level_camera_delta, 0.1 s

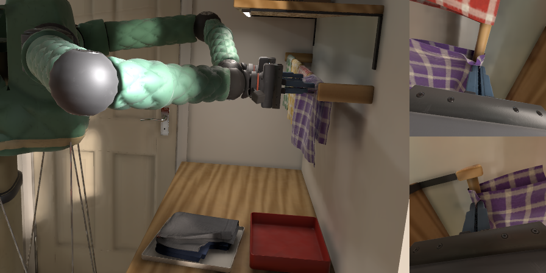R 277 158 1240, 100 0 -8, 0 100 0, 2. L 286 156 1437, 100 0 -9, 0 -100 0, 2. Base. Camera 1529, 1 23 97, 100 -5 0

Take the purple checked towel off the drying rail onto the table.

R495500500500500500498 L500500500500500500502 B500500500
